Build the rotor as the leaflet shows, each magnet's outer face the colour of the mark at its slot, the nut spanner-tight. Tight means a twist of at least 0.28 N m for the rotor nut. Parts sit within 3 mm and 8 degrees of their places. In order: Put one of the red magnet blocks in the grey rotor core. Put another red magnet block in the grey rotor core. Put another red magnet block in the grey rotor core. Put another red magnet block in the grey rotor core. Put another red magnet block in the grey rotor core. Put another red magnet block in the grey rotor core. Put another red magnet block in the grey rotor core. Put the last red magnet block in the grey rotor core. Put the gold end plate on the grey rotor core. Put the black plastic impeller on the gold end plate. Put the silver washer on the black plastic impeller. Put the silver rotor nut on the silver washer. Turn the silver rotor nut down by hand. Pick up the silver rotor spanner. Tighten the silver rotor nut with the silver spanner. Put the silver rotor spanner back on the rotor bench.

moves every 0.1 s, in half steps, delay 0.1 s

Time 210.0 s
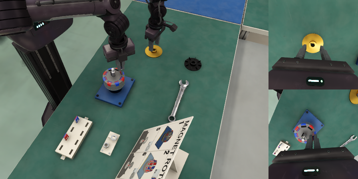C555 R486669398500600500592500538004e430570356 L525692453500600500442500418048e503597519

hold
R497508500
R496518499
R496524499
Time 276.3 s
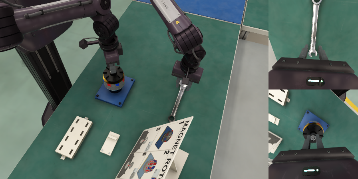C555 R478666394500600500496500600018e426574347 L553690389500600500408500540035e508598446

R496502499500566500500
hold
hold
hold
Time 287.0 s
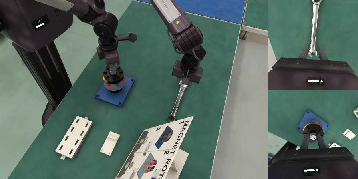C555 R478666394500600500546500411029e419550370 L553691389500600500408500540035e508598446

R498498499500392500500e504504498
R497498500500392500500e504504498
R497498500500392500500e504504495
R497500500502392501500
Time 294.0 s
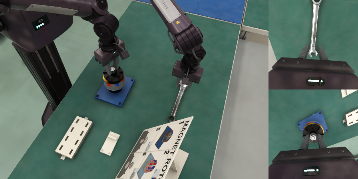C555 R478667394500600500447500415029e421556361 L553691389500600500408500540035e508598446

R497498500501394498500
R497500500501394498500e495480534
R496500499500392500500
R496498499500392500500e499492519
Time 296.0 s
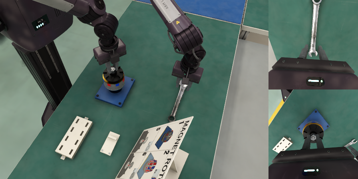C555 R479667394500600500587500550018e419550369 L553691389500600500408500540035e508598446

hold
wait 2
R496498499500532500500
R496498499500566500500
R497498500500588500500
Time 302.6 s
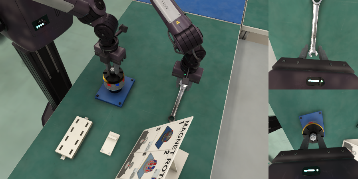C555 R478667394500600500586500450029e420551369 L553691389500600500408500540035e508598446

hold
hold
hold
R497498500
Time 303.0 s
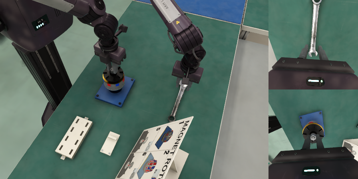C555 R478667394500600500587500450018e419550369 L553691389500600500408500540035e508598446

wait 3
R497498500500532500500
R497498500500566500500
R497498500500588500500
R497498500501600498500
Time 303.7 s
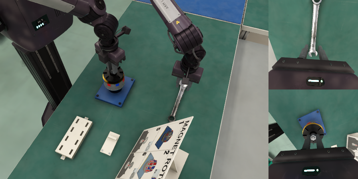C555 R478667394500600500566500424018e420553365 L553691389500600500408500540035e508598446

R497498500501606498500
R497498500500606500500e511526471
R498498499500606500500
R498498499500606500500
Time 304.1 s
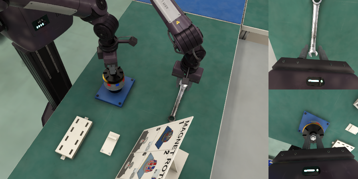C555 R478667394500600500491500400018e422559358 L553691389500600500408500540035e508598446

R498498499500606500500e509528477
R498498499500608500500
R498498499500608500500
R498498499500606500500e508528481
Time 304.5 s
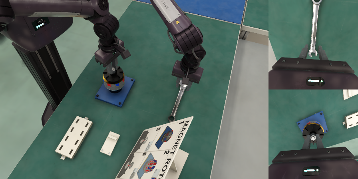C555 R478667394500600500421500438018e424565352 L553691389500600500408500540035e508598446

R497498498500606500500
R497498498500606500500
R497498498500606500500e508526486
R497498498500606500500
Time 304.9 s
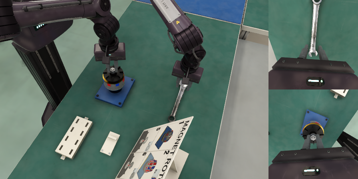C555 R478668394500600500401500515018e425571348 L553691389500600500408500540035e508598446

R497498498500606500500
R496498499500608500500e504508498
R496498499500608500500
R496498499499602502500e503502502
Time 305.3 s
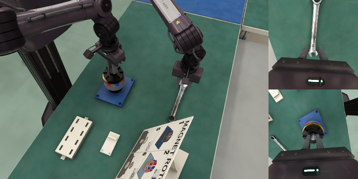C555 R479668394500600500443500582018e426575346 L553691389500600500408500540035e508598446

R496498499499578502500e500492507
R496498499500552500500
R496498499500528500500
hold
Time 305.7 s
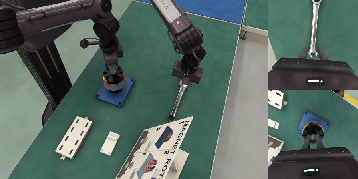C555 R479668394500600500491500600018e426574347 L553691389500600500408500540035e508598446

hold
R496498499500500500511
hold
hold
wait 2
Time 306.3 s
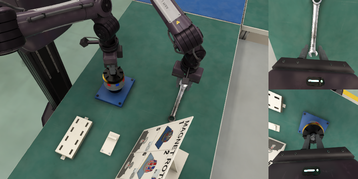C555 R478668394500600500493500600022e426574347 L553691389500600500408500540035e508598446

hold
hold
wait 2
R497484500 L494514501500498500500
R494468495 L494528501500496500500
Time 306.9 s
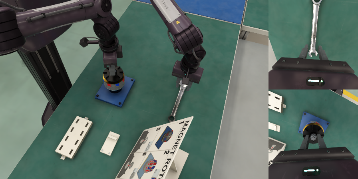C555 R478667394500600500493500600029e426574347 L553691389500600500408500540035e508599446

R479462468e468476479 L494536501500496500500
R460464439e445472460 L494536498498496499500
R443476412e424466452 L494530498
R433488395e411476445 L494516501
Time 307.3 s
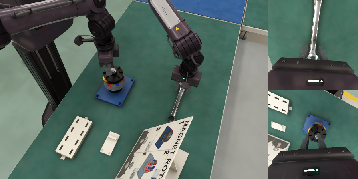C555 R473660385500600500493500600029e413567339 L552699389500600500407500537035e508604444

R431496391e408494443 L496506502
R431502391e407508448
R433506392e408514453
R433510392e411518460
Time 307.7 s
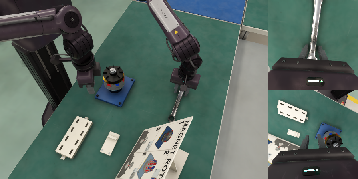C555 R458660361500600501493499600029e391568327 L552701388500600500407500537035e508605444

R434514393e415522468
R437518400e423526476
R450518419e442522485
R464516444
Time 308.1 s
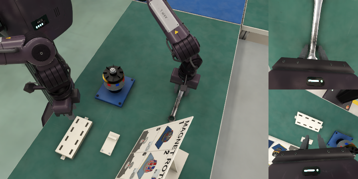C555 R444663338500600501493499600029e373573321 L552701388500600500407500537035e508605444

R480512470 L498498503
R491508489
R497504498
hold
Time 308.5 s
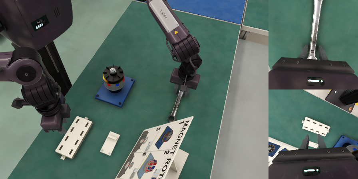C555 R440666331500600501493499600029e370575320 L552701388500600500407500537035e508605444

hold
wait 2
R500498503
R502498504
R501498506 L499498504
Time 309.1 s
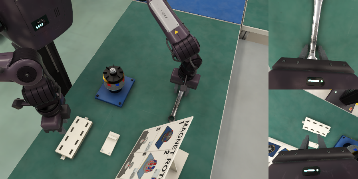C555 R441666332500600500493500600029e370575320 L552701388500600500407500537035e508605444

hold
L498500503
hold
L498498503500500500475
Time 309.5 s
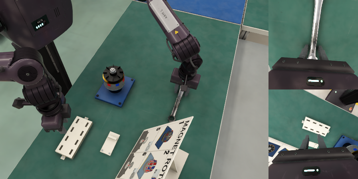C555 R441666332500600500493500600029e370575320 L552701388500600500407500537035e508605444

hold
hold
hold
hold
hold
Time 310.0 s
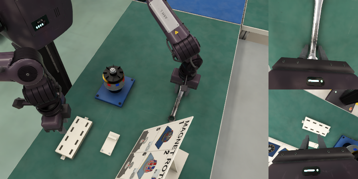C555 R441666332500600500493500600029e370575320 L552701388500600500407500537022e508605444

hold
hold
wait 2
L495480504
L493458503500498500500
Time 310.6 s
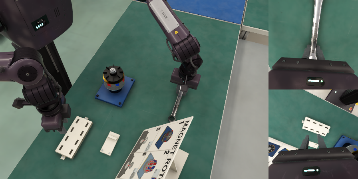C555 R441666332500600500493500600029e370575320 L552700388500600500407500537021e508604445

L478426499500494500500
L455402497500488500500
L428396490500478500500e502434528
L406408484499472502500e494434518
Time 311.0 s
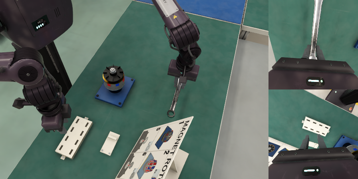C555 R441666332500600500493500600029e370575320 L544681387501600500404501528021e510592451

L391424480499468502500e487436511
L381438480500464503500e483444500
L375452478500462503500e477448488
L372462476499460502500e472452480
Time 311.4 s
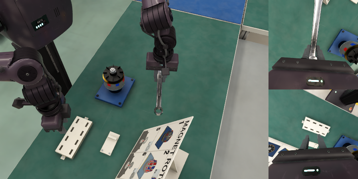C555 R441666332500600501493499600029e370575320 L519667382501600500400501502021e506578453

L369472477500460500500e474468474
L373480477500462503500e475478467
R500498503 L397492482500468503500e476482468
L427502489499476502500e484494474
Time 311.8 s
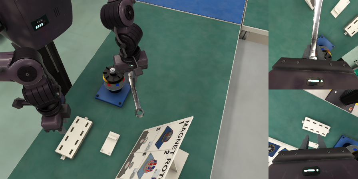C555 R440666332500600501493499600029e371574320 L492663377501600501404501474021e501571448

L459510495499488502500
L486512499499496502500
hold
L499500504
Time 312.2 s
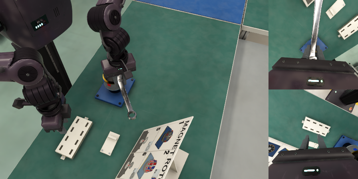C555 R441666332500600500493499600029e371574320 L487665376500600500405500468021e500572446

hold
hold
hold
L500498503
hold
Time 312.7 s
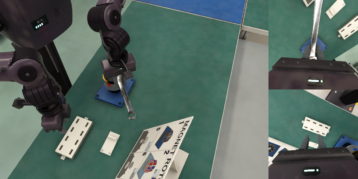C555 R441666332500600500493499600029e371574320 L487665376500600500405500468021e500572446

hold
hold
L500504503498500499500
L502510504
L500510507
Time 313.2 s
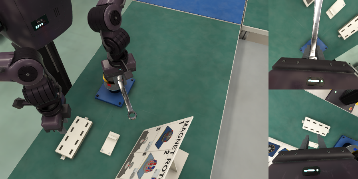C555 R441666332500600500493499600029e371574320 L487666376500600500405500468021e501573446

L497506508
L494502508
L493498510
L495498511
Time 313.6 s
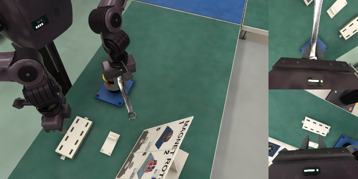C555 R441666332500600501493499600029e371574320 L487668377500600500405500468021e501574447

L496498509
L497498508
hold
hold
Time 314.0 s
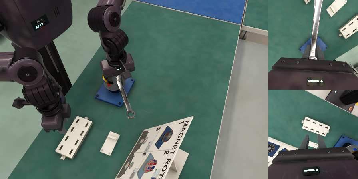C555 R441666332500600500493499600029e371574320 L486668378500600500405500468021e502574447

hold
hold
hold
L503498502
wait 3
L495498511
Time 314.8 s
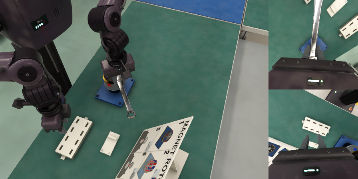C555 R441666332500600501493499600029e371574320 L486668378500600500405500468021e502574447

L490498517
L490496517
L491496516
hold
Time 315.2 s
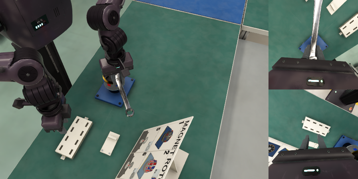C555 R441666332500600501493499600029e371574320 L485668380500600500405500468021e502574449

hold
hold
L494498501500512500500
L490498500500524500500
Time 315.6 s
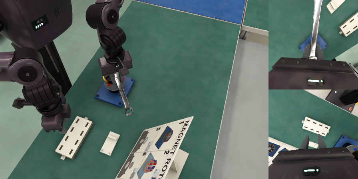C555 R441666332500600501493499600029e371574320 L484668381500600500405500469021e502574449

L486498499498532499500e488490489
L483498500498536499500e487488491
L479498502500542500500e488490489
L478498504500544500500e490490490
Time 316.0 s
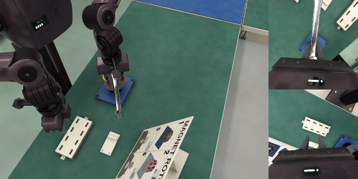C555 R441666332500600500493500600029e371575321 L481668380500600500400500492021e500571447

L476498505500546500500e490490490
L475498507500548500500e489490492
L476498510500548500500e489490492
L477498511500548500500e490490493
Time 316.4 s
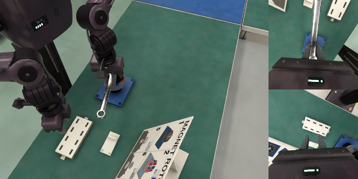C555 R441666332500600501493499600029e371575320 L476668380500600500403500526021e498569446

L479498512500544500500e491490496
L482498514500542500500
L485498514500538500500
L488498513500530500500
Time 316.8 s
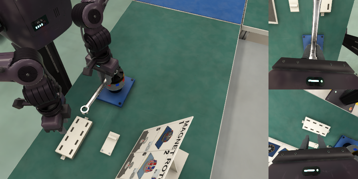C555 R441666332500600501493499600029e371575321 L472668381500600499415500553021e497567446

L493498510500520500500
L497498508
hold
hold
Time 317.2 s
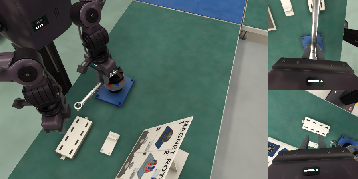C555 R441666332500600501493499600029e371575321 L470668382500600499420500560021e497567446

L501498506501500498500
L503498502501494498500
L504496501500492500500
L503492500500492500500
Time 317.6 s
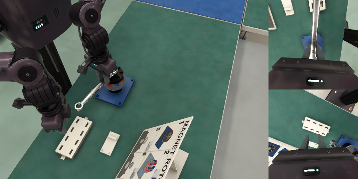C555 R441666332500600500493500600029e371575321 L471668382500600500418500558021e496567446

L503482500
L504472501
L522468504
L547472507499496502500
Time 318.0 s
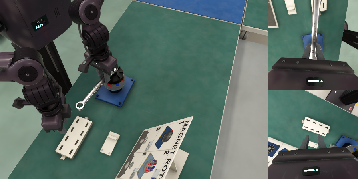C555 R441666332500600501493499600029e371575321 L473663381501600500417500556021e496565448

L582488510499492502500e512496528
L609506513500492500500
L619518512500492500500
L619528512498490499500
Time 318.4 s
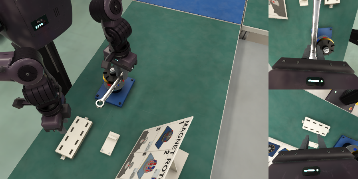C555 R441666332500600500493500600029e371575320 L495664383499600500414499551021e500566454

L618534514498490499500
L615538515498492499500e527548500
L614544513498492499500e531564495
L612550512498492499500e525566483
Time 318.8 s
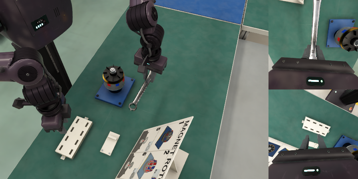C555 R441666332500600500493500600029e371575320 L521673385499600500411499545021e506576455

L611556511498492499500e518568476
L605562512500492497500e512574467
L595572512500492497500e507586460
L582578510498494499500e497592453
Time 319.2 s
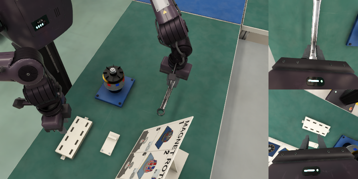C555 R441666332500600500493500600029e371575320 L545687388500600500408500539021e509591449

L553572506498496499500e487578456
L523556502
L504534501
L499516502
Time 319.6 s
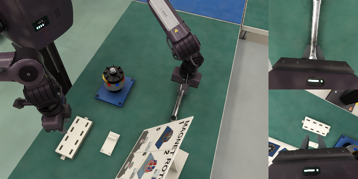C555 R441666332500600500493500600029e370575321 L553700388500600500407500538021e508603444

L496506502
hold
hold
hold
L495500504502500501515
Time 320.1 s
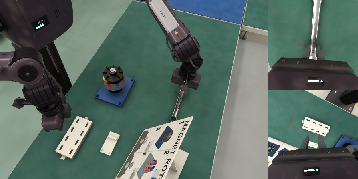C555 R441666332500600500493500600029e370575321 L553701388500600499407500538021e508604444

hold
hold
hold
L498500503
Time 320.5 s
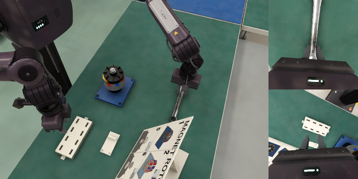C555 R441666332500600500493500600029e370575321 L553701388499600500407500538032e507604443

hold
hold
hold
L498482503
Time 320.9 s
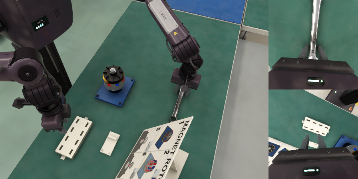C555 R441666332500600500493500600029e370575321 L553701388500600500407500538035e507604443

L498460503
L498432503
L496412505
L499424504
